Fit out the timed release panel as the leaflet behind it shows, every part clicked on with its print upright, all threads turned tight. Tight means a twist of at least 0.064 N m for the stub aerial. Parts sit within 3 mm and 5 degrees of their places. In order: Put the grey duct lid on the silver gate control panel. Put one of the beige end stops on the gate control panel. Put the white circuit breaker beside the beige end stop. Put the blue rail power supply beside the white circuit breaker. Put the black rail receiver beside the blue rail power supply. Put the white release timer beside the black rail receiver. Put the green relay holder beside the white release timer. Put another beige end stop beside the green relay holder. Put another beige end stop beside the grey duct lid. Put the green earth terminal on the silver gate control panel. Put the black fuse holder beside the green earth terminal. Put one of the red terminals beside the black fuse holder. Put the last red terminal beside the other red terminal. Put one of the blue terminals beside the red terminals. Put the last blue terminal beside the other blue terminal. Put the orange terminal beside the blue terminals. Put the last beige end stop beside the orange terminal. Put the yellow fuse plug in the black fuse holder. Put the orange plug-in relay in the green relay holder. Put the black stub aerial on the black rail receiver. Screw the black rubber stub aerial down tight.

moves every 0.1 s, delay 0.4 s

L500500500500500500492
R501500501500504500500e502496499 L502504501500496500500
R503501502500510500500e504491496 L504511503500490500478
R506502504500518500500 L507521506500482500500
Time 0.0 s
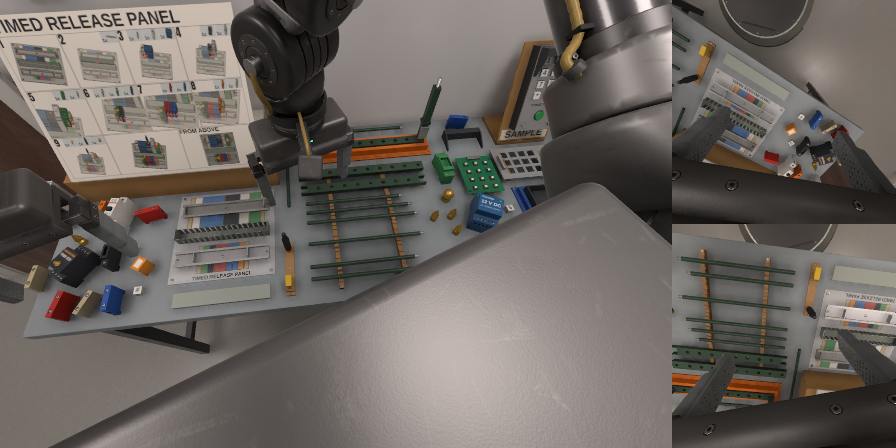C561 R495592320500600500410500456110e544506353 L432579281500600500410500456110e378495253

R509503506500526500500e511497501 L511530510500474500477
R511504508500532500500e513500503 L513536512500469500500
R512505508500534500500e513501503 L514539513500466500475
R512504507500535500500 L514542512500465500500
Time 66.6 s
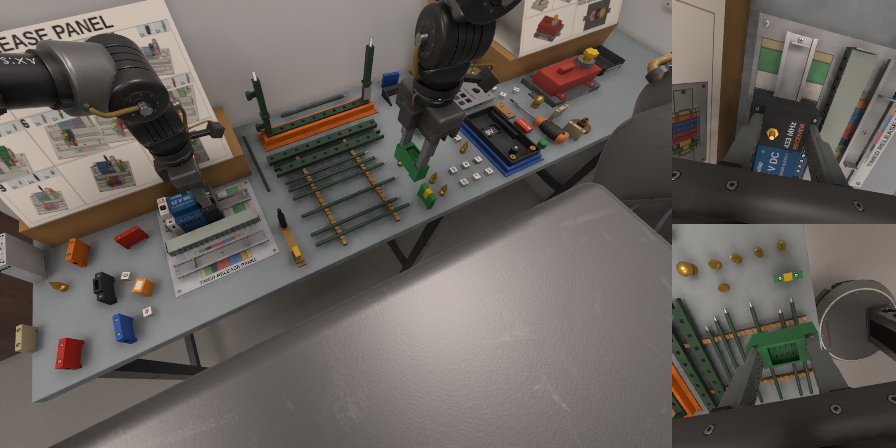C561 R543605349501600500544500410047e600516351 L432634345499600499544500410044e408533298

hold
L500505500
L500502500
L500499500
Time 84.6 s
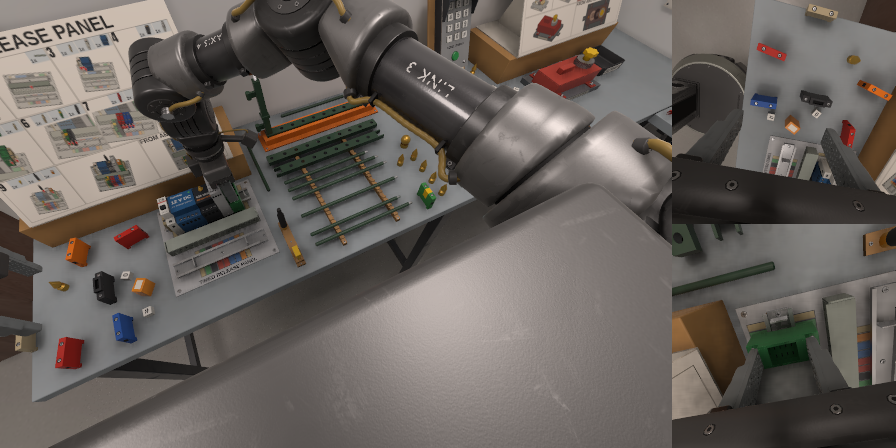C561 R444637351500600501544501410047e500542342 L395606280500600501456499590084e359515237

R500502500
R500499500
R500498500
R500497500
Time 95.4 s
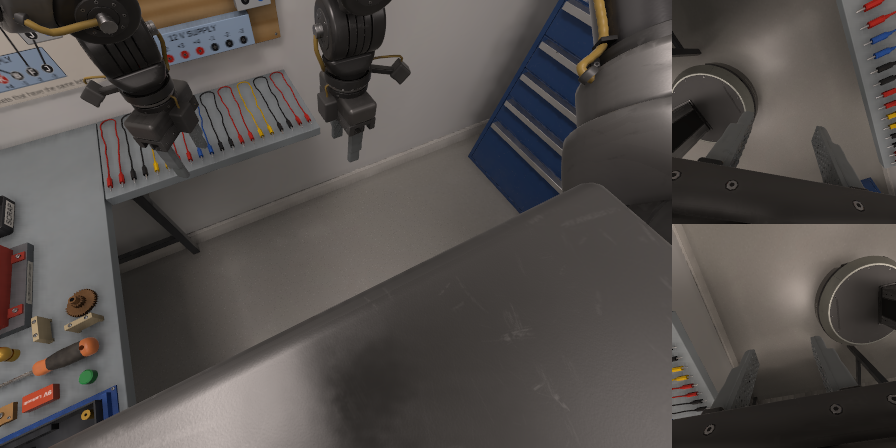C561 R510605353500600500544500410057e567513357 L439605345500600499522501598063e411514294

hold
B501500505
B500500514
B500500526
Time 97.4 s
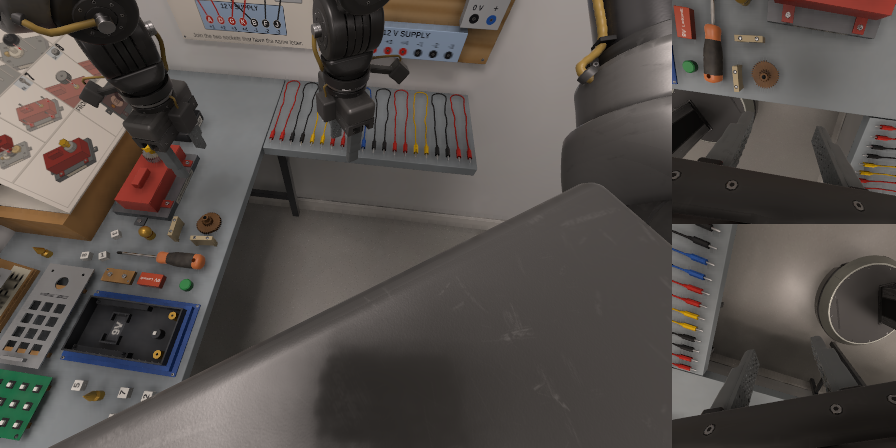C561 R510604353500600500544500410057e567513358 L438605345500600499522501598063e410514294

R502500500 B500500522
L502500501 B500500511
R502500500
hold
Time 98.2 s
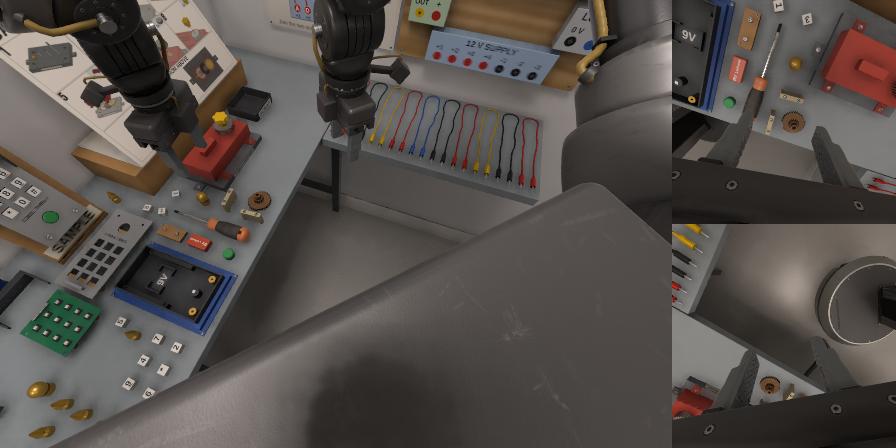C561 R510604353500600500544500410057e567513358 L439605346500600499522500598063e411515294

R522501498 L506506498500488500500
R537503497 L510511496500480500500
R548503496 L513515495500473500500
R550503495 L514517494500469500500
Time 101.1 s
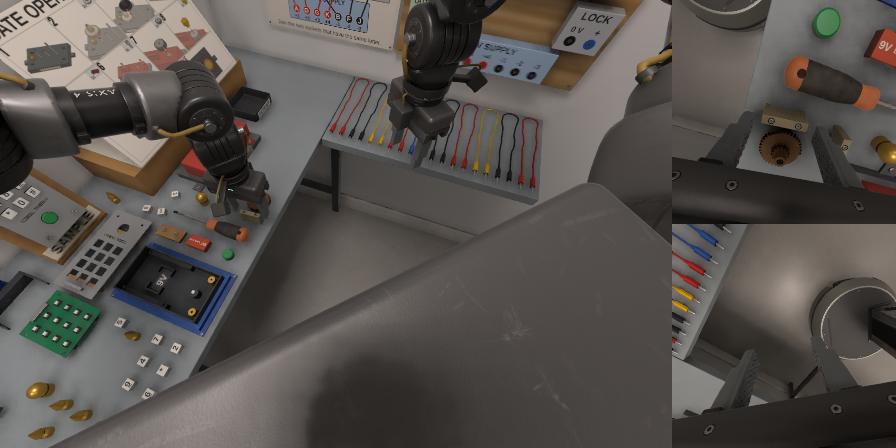C561 R539606350500600500544500410057e596517353 L457642339500600500403500526063e416548303

hold
hold
hold
hold
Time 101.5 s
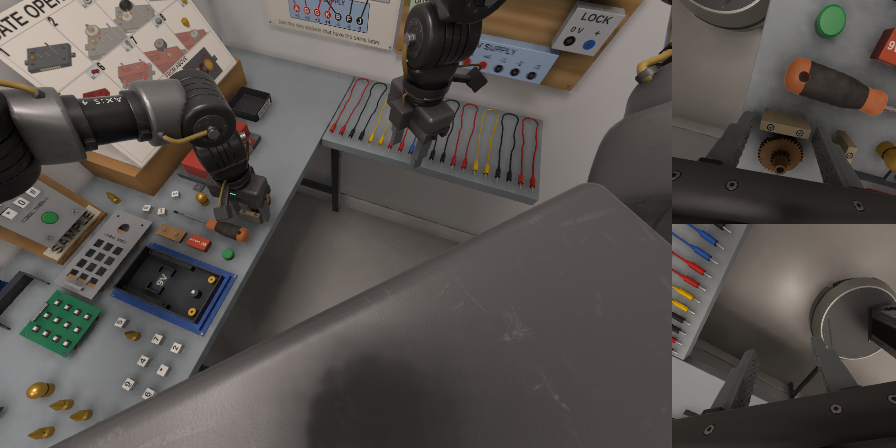C561 R539606350500600500544500410057e597517353 L457644339500600500403500526063e416549303

hold
hold
hold
L500490500
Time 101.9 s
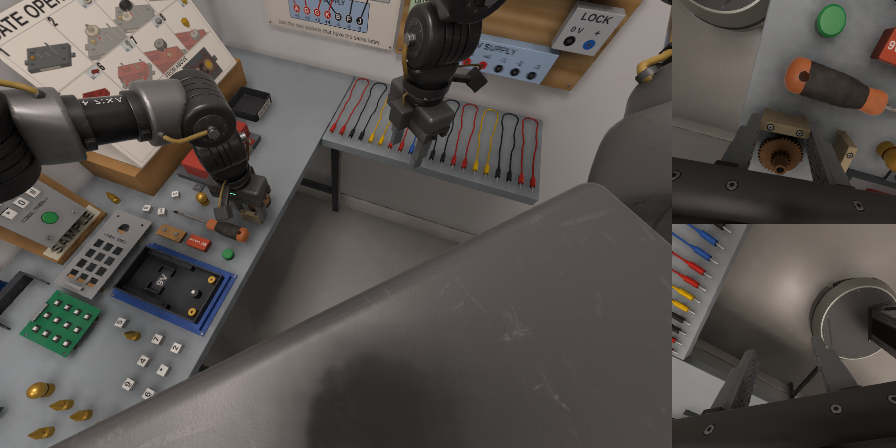C561 R539606350500600500544500410057e597517353 L457644339500600500403500526047e416549303

R498501500 L499478499e497481499
R491503499500502500500 L495463496500502500500e491469496
R480505499500505500500 L490456490500504500500e487457492
R465508499500508500500 L479459480500508500500e474458485
R452512498500510500503 L468467470499512499500e462466478
R446514498501511500500 L461478464499515499500e455477473
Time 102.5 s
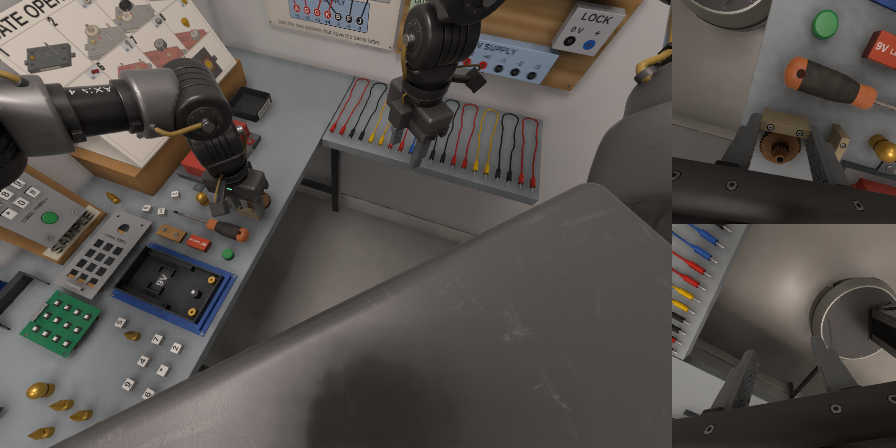C561 R539607350500600500544500410057e596517353 L457638339500600500403500526047e415546302

R443515498501511500500 L458484461499516500500e455482470
R445514498500511500500 L458488460499516500500e456485467
R446514498500512501500 L459488460499517500500
R446514498500512501500 L459487460499517500500
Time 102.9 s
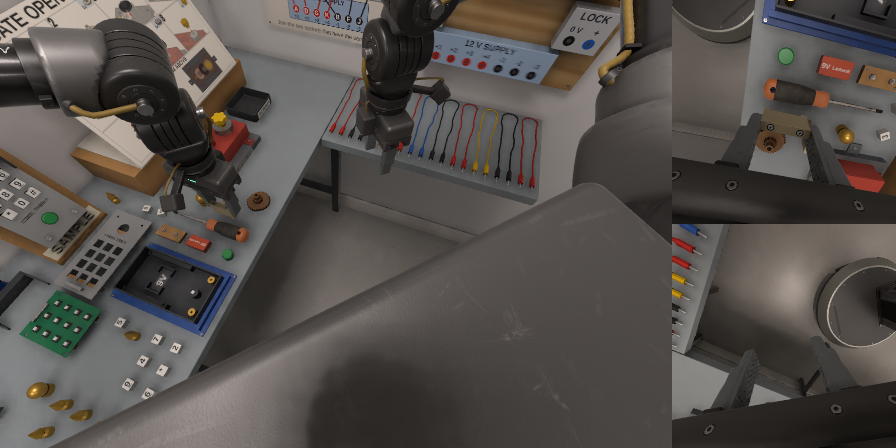C561 R523611350500600500533500406059e581518358 L447623329500600500408500539047e405530297

R445515498500512501500 L459488460499516500500
R443515498501512501500 L458488460500516500500
R444515498501512500500e447513489 L458488460500516500500e466490451
R444514499500512500500e447513486 L458487460500517500500e469490447
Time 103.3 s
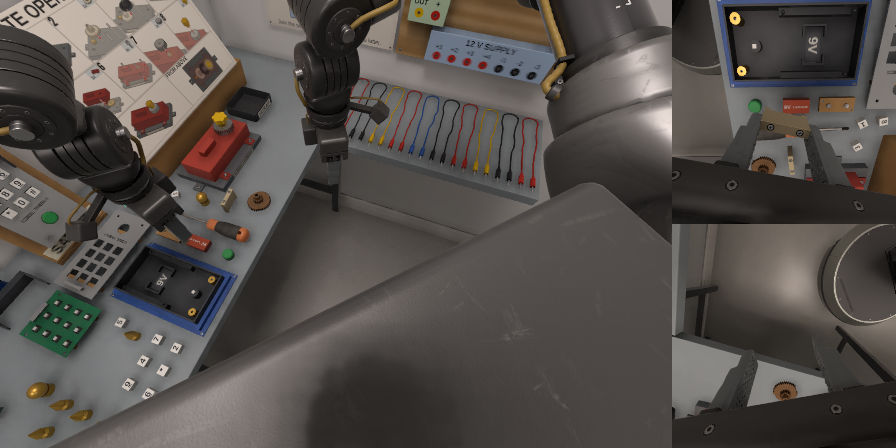C561 R500617349501600500516500401060e557521361 L430617313500600500420500560047e387523283

R445514499500512501500e449516483 L459487461499516500500
R446515499501511501500e450519480 L464489465499514500500
R447517499501511501500e452519477 L469490470499512500500
R452517499501510501500 L476492478500510501500
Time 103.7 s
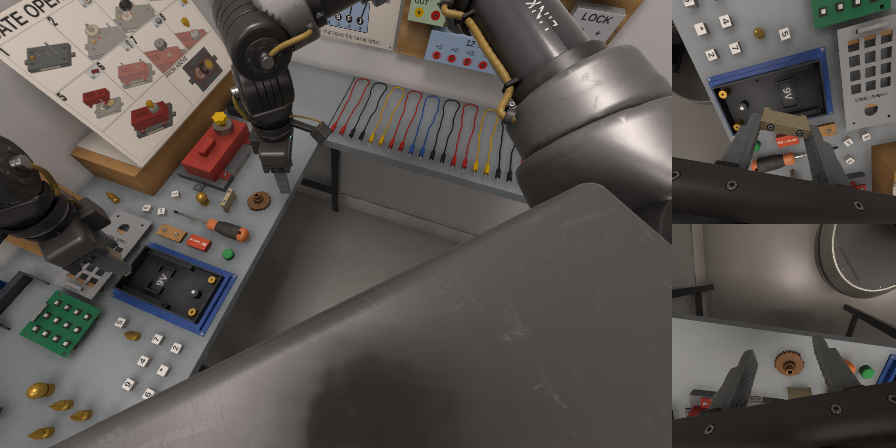C561 R477623348501600500499500400060e534528358 L413612297500600501436500576047e371519264

R461516500501509500500 L485495485500507501500
R473515501501506500500 L493497492
R484512502501503501500
R493507502500502501500
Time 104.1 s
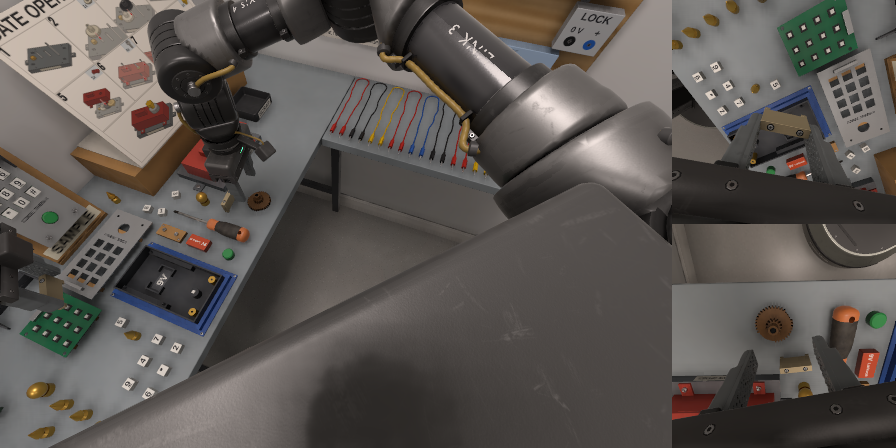C561 R454630348500600500483500402060e513535350 L399607283501600500452500588047e361518242

L501500501
hold
hold
hold
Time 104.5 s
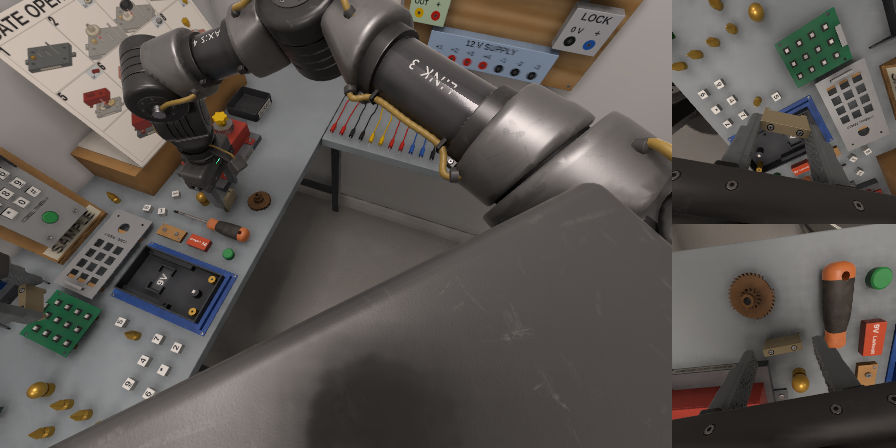C561 R444636347500600500475500403060e501542342 L396606280500600500456500590047e359518236

R500506502
R500512503501500500500
R500516502
R500516501
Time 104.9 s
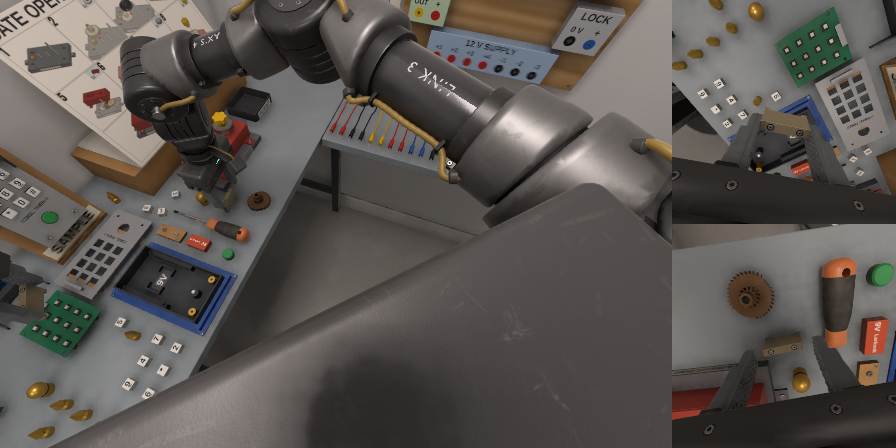C561 R443636348500600500474500403060e500543341 L396606280500600500456500590047e359518236

R500513500
R500508500
hold
hold
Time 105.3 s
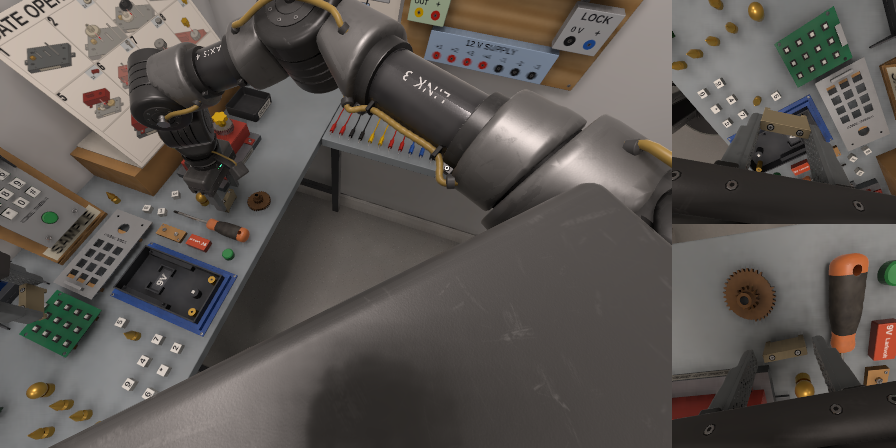C561 R443641348500600501474501403060e499546341 L396606280500600500456500590047e359518236

hold
R500500500500500500474
hold
R501500500
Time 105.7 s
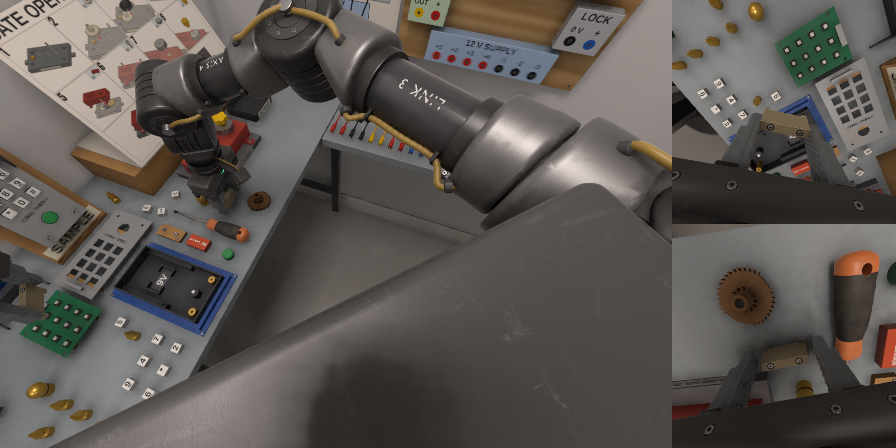C561 R443644348500600501474501403060e499549340 L396606280500600500456500590047e359518236

hold
hold
R500500500
hold
hold
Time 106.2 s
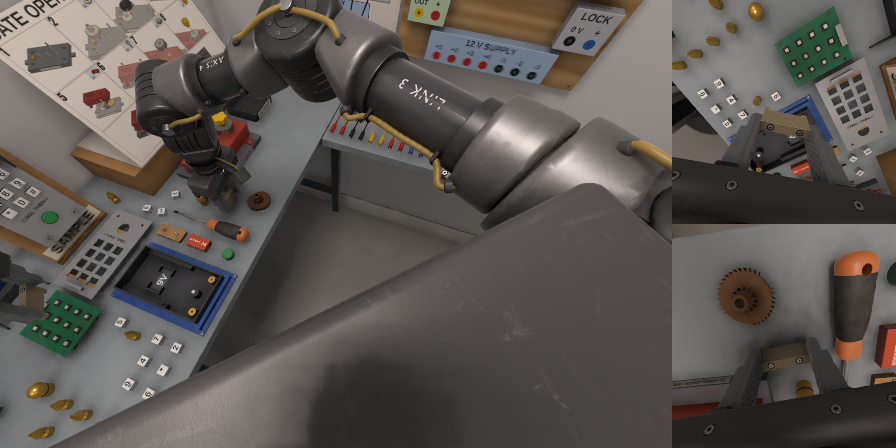C561 R443644348500600501474501403047e499549340 L396606280500600500456500590047e359518236

R500490500
R500478500500499500500
R502463501500497500500
R503452501500494500500e509462504
R505446502500488500500
R509446503499482500500
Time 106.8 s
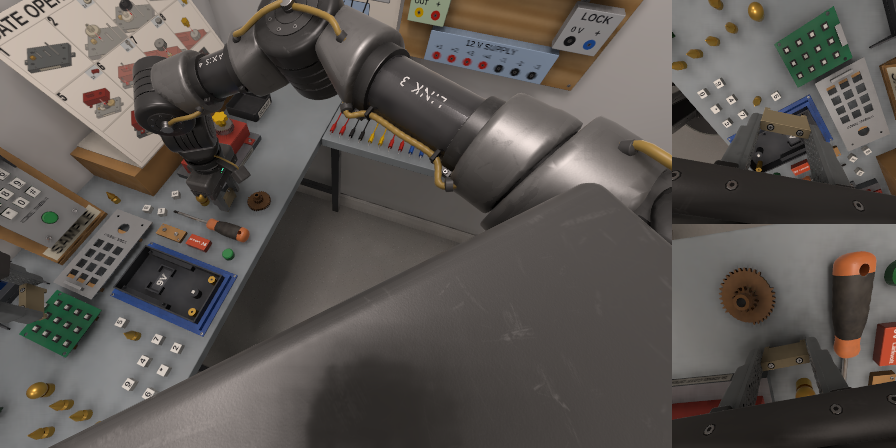C561 R443641348500600501474501403047e499548340 L396606280500600500456500590047e359518236

R512455505499474499500
R514465506500469499500
R513475506500469500500
R512482505500473500500
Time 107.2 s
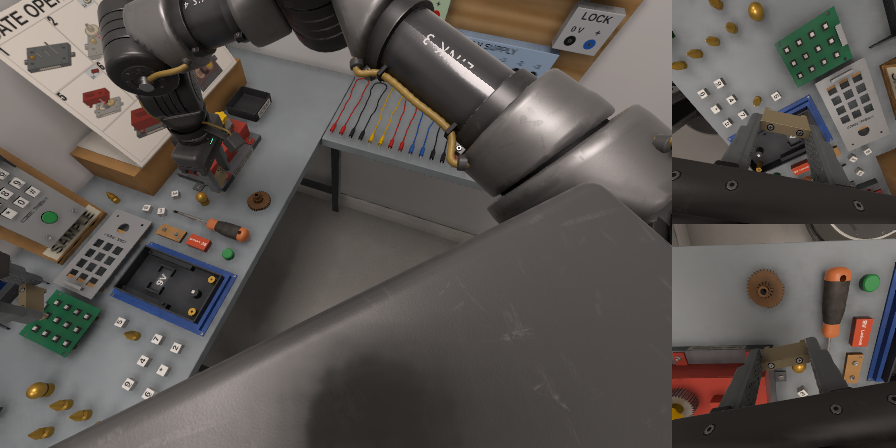C561 R445621349499600501487501401047e502533342 L396606280500600500456500590047e359518236

R509489504500480500500e507483499
R506492503500487499500e504488498
R503495501500494500500
R501499500500498500500
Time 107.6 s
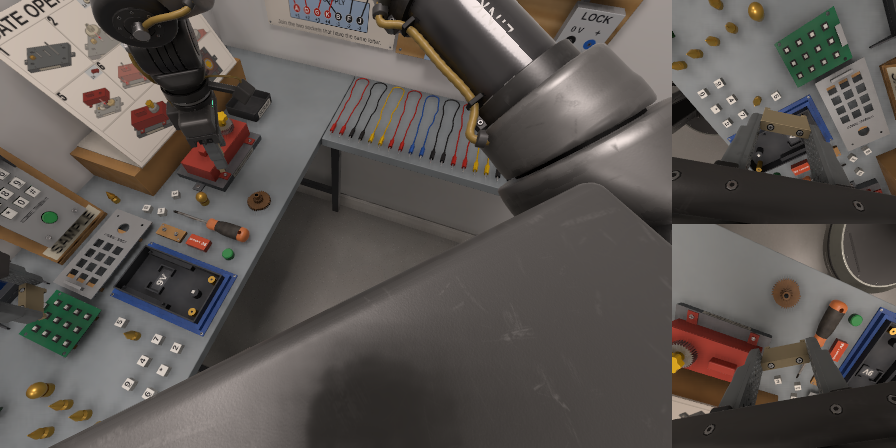C561 R450608351499600501529501404047e509520343 L396606280500600500456500590047e359518236

hold
R500500500
hold
B500500498
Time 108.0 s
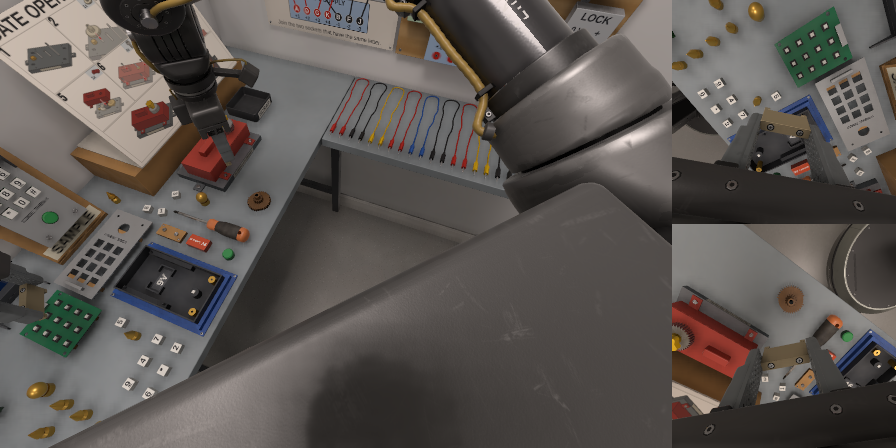C561 R452605352500600501544501410047e511516343 L396606280500600500456500590047e359518236

B500500490
B500500478
R502500501 B500500466
L502499502 B500500455
B500500446
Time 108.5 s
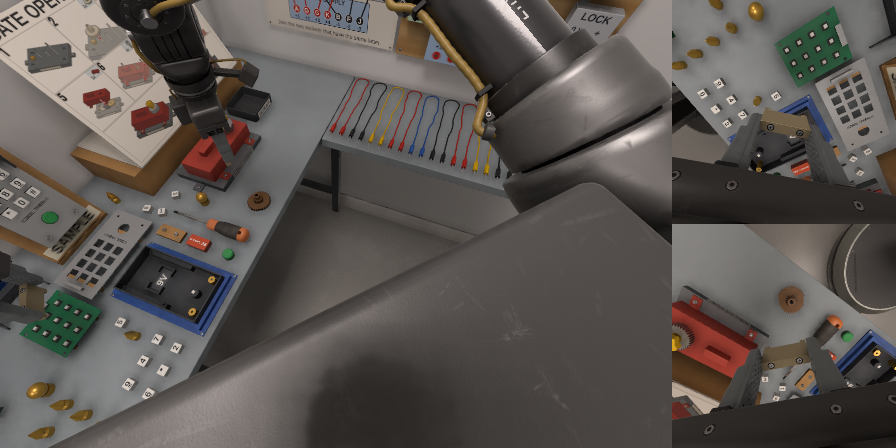C561 R452605352500600501545501410047e511516343 L396606280500600500456500590047e359518236

R501500501 B500500438
L501500501 B500500432
R501500500 B500500427
B500500423
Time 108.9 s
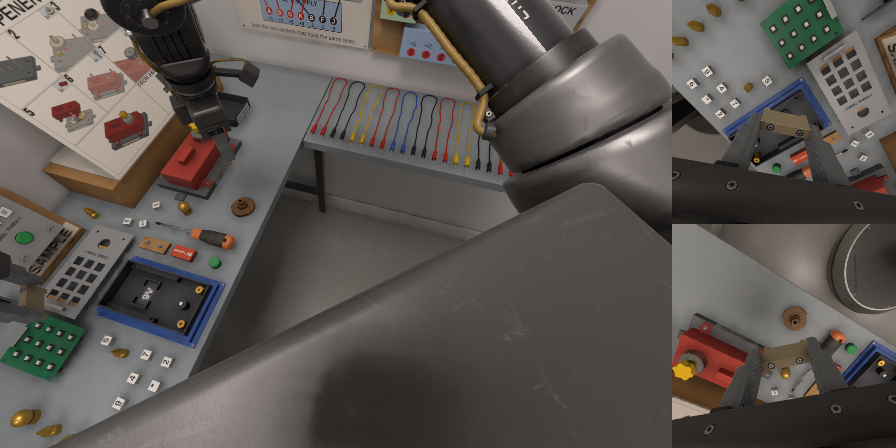C561 R453605352500600501544501410047e512515343 L396606280500600500456500590047e359518236

B500500421
B500500422
B500500425
B500500428
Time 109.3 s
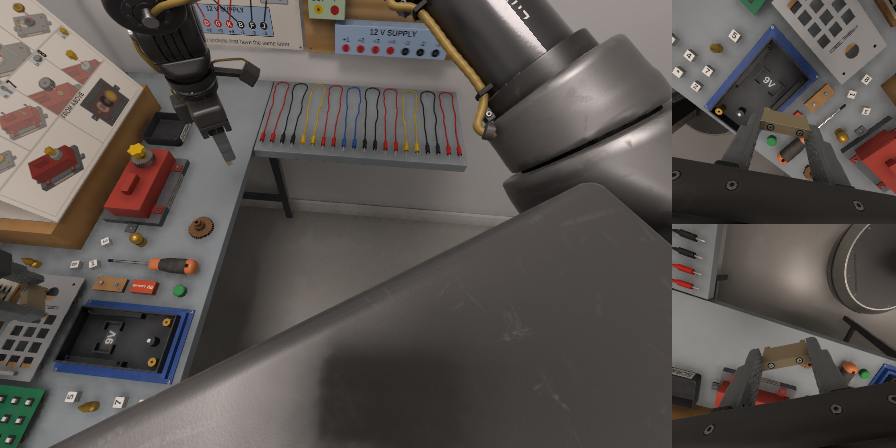C561 R453605353500600501544501410047e512516343 L396606281500600500456500590047e359518237

B500500433
B500500440
B500500449
B500500459
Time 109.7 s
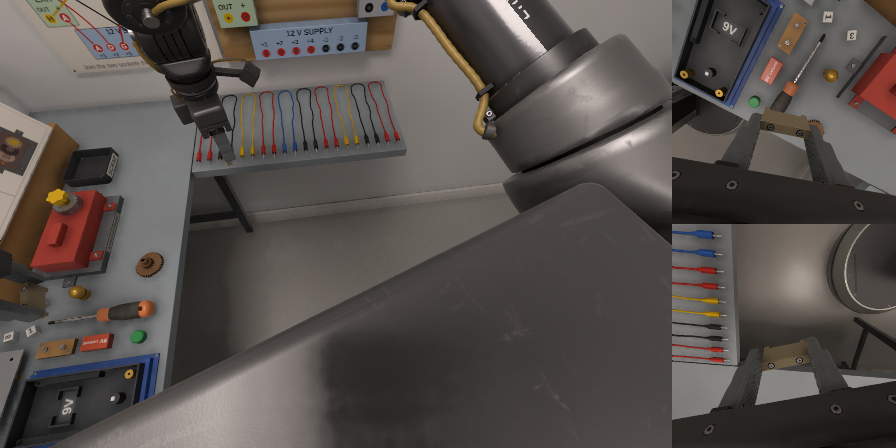C561 R453605353500600500544501410047e512516343 L396606280500600500456500590047e359518237

L499500498 B500500469
R499499499 B500500481
L499500498
R498500499 B496500499
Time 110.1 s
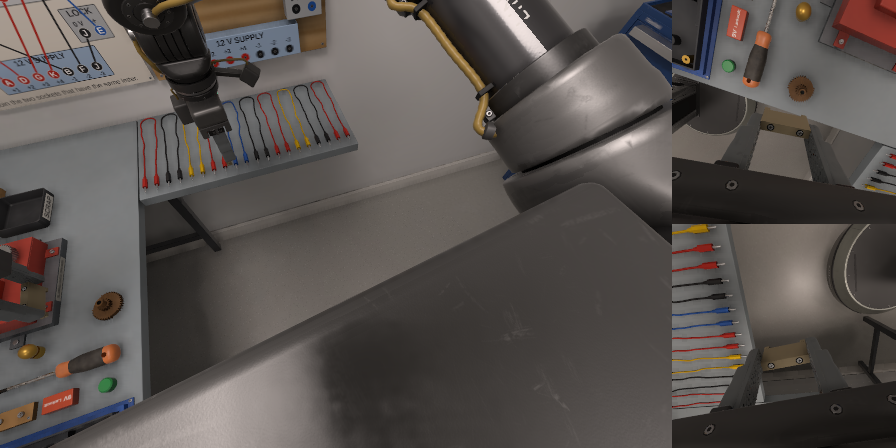C561 R453605352500600500544501410047e511516343 L396606280500600500456500590047e358518236

R499500499 B489500501
B481500500
B474500500
B467500499
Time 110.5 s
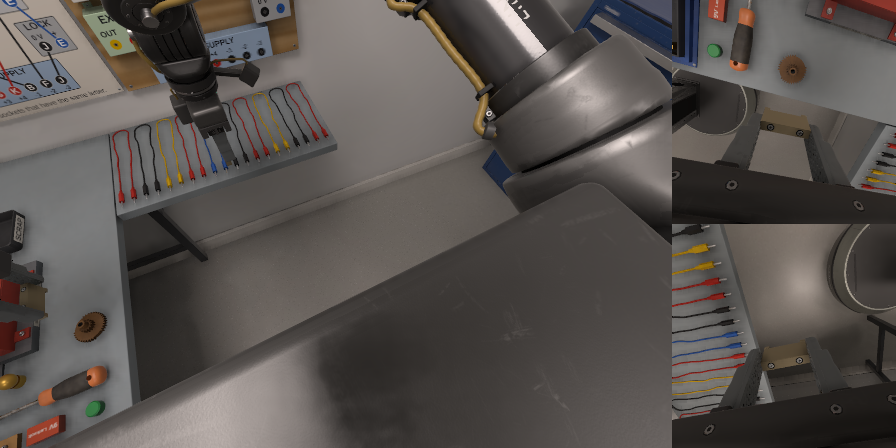C561 R452605352500600500544501410047e511515343 L396606280500600500456500590047e358518236

B460500499
B454500499
B447500499
B442500498
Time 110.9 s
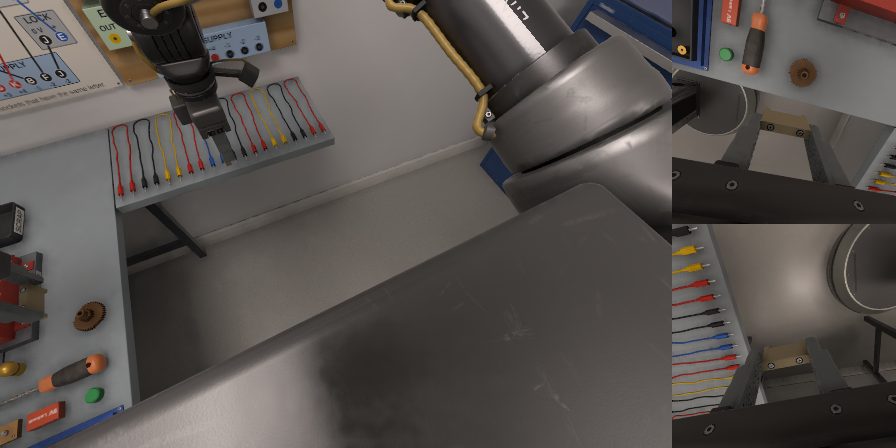C561 R452605352500600500544500410047e512516343 L396607280500600500456500590047e359518236

B438500498
B434500498
B431500498
B430500498
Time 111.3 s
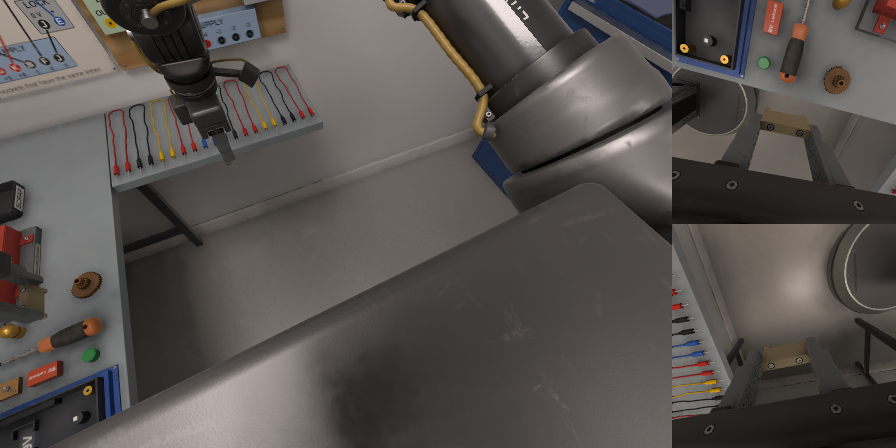C561 R453605352500600500544500410047e512516343 L396607280500600500456500590047e359518236

B428500498
B427500497
B428500497
B430500498
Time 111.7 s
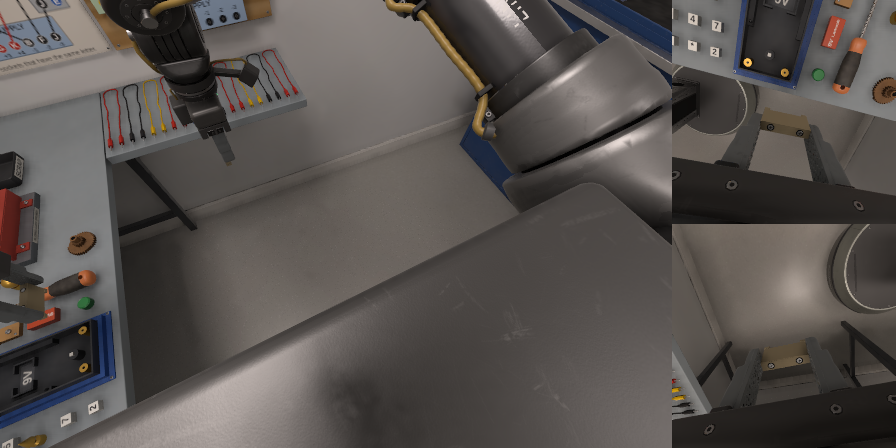C561 R452605352500600501544501410047e511516343 L396606280500600500456500590047e358518236

B432500498
B435500498
B439500498
R500500500 B444500498
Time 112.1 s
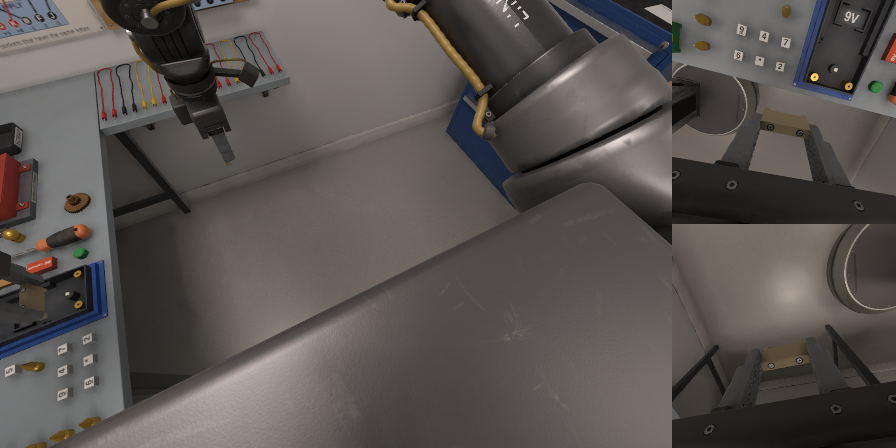C561 R452605353500600501544501410047e511516343 L396606280500600500456500590047e358518237

B448500498
B454500499
B462500499
B468500499
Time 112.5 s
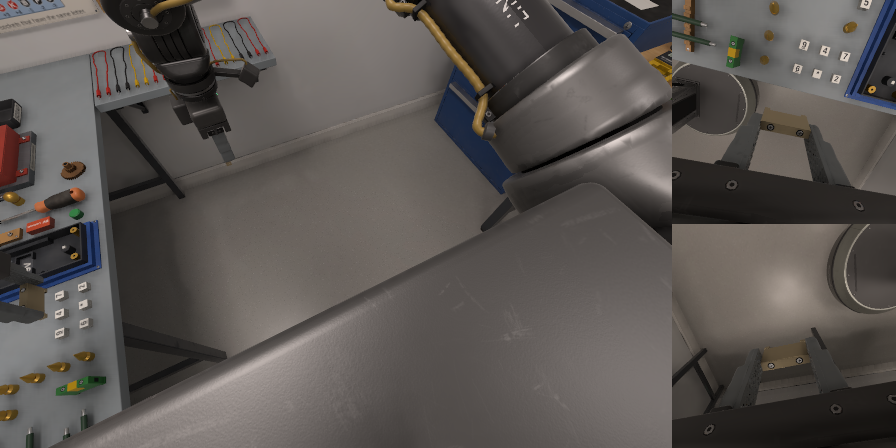C561 R452605353500600501544501410047e511516344 L396606280500600500456500590047e358518237

B475500499
B483500500
B490500500
B496500502
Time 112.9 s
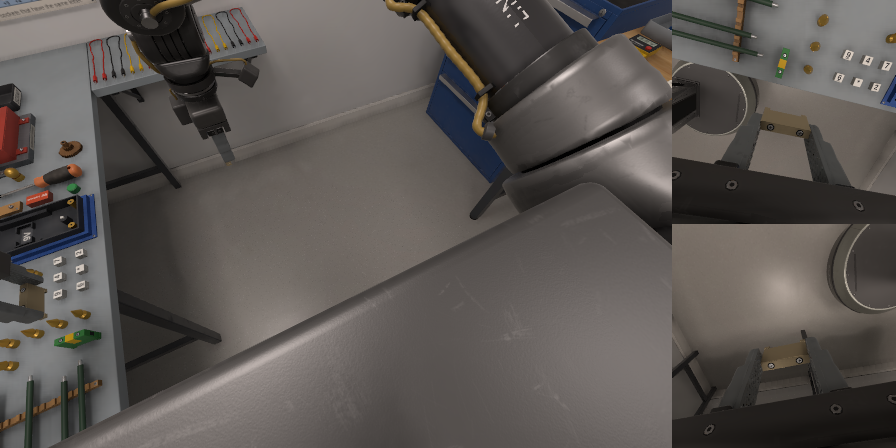C561 R452605353500600501544501410047e511516344 L396606280500600500456500590047e358518237

B500500506
B501500513
B501500521
R499499498 B500500528
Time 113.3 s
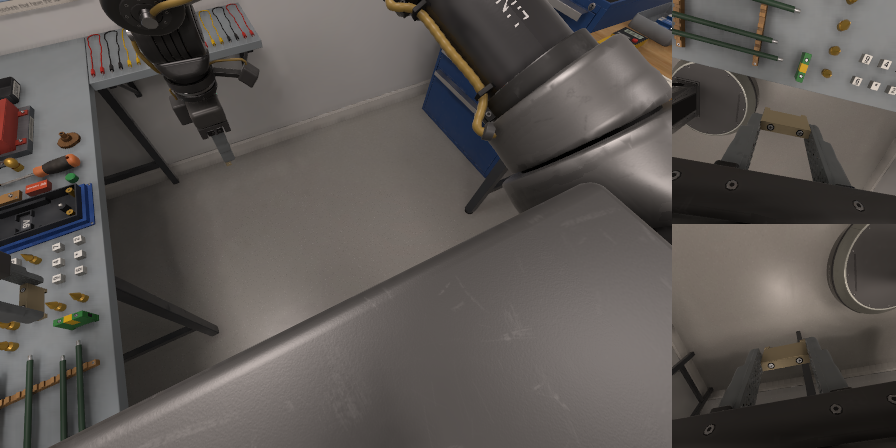C561 R452605353500600501544501410047e511516344 L396606280500600500456500590047e358518237

L499500498 B500500535
L499500498 B500500541
B500500546
B500500552
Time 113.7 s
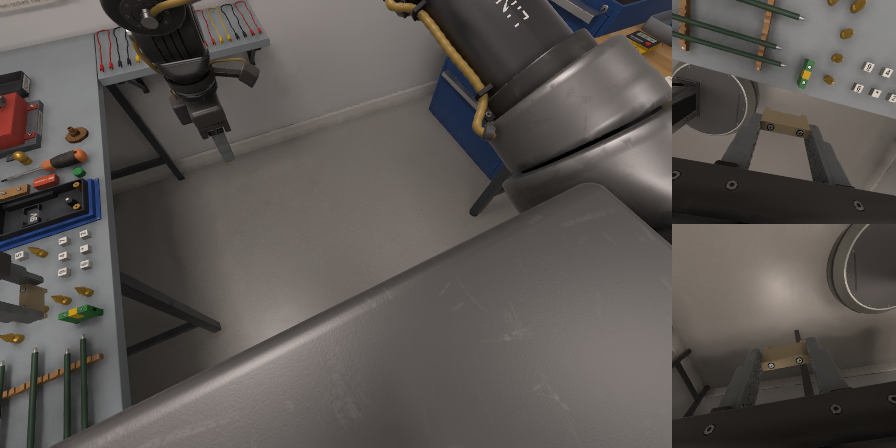C561 R452605352500600500544501410047e511516343 L396606280500600500456500590047e358518236

B500500558
R499499499 L500499499 B500500563
B500500567
B500500572
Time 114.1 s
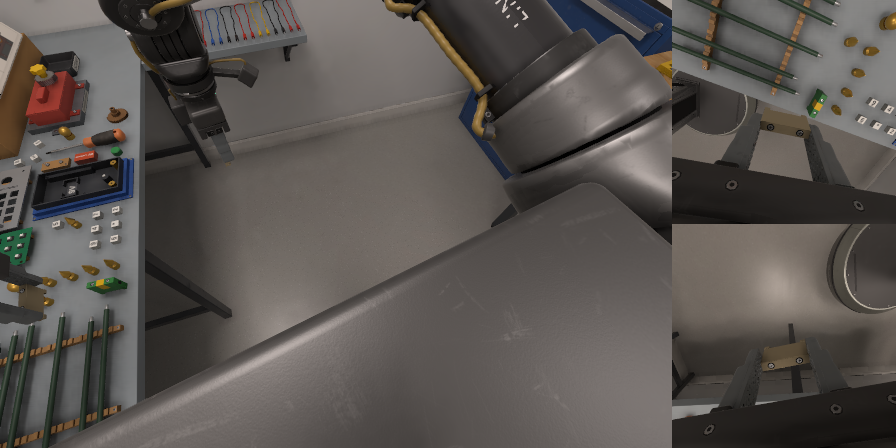C561 R452605352500600501544501410047e511516343 L395607280500600500456500590047e358518236

B500500575
B500500579
B500500581
R500500499500499500500 L500500499 B500500582
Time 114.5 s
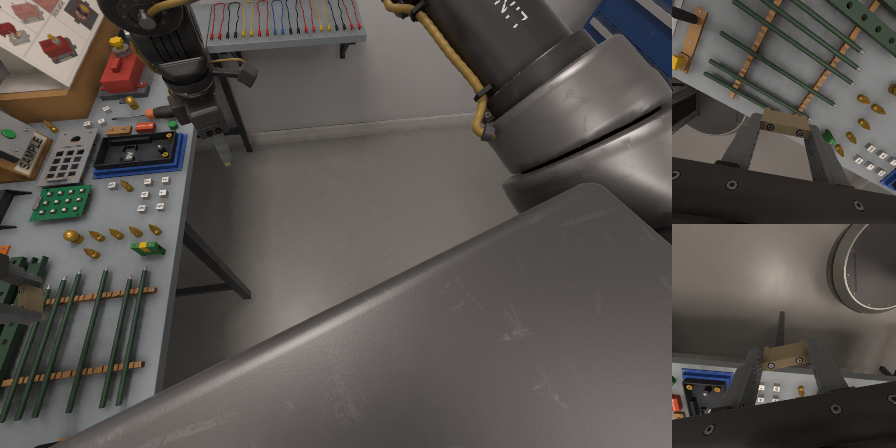C561 R452605352500600500544501410047e511516343 L395606280500600500456500590047e358518236

B500500584
B501500585
B501500584
B500500584
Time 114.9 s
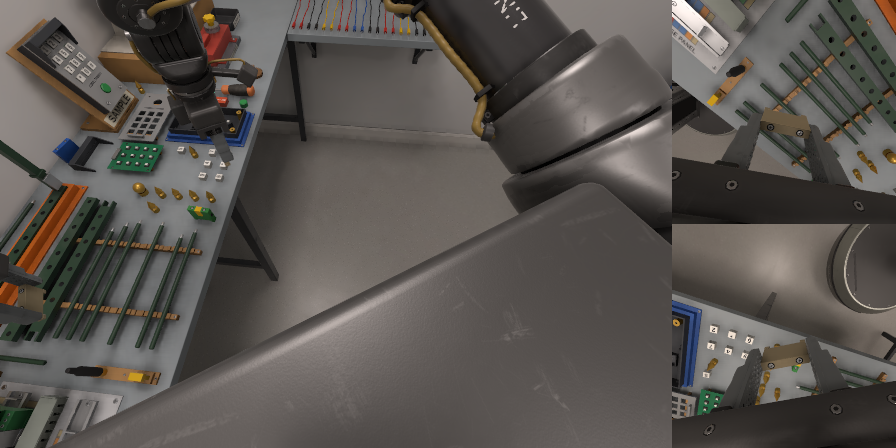C561 R452605352500600501544501410047e511516343 L395606280500600500456500590047e358518236

B500500583
B500500581
B500500580
B500500575
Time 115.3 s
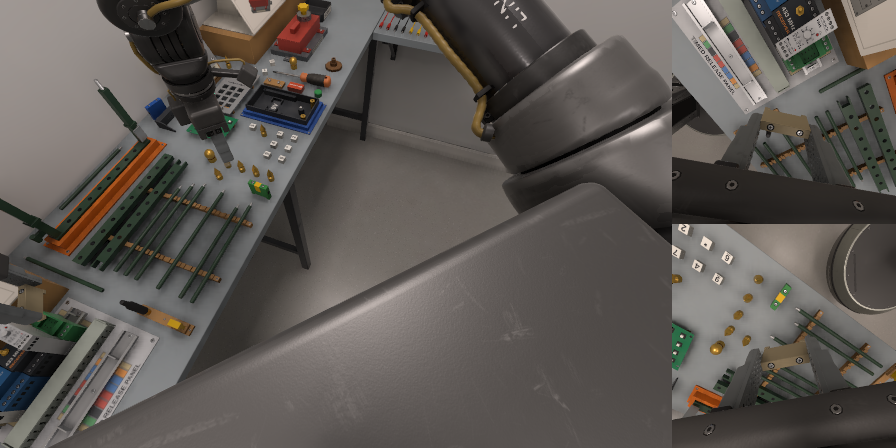C561 R452605352500600500545500411047e511516343 L395606280500600500456500590047e358518236

B500500572
B500500569
B500500564
B500500559
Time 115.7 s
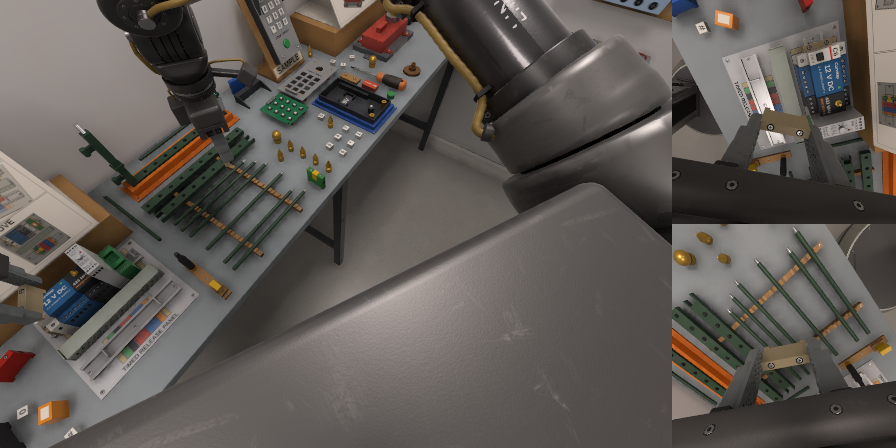C561 R452605352500600500545500411047e511516343 L395606280500600500456500590047e358518236

B500500553
R501500501 B500500547
R502500501 B500500541
B500500535
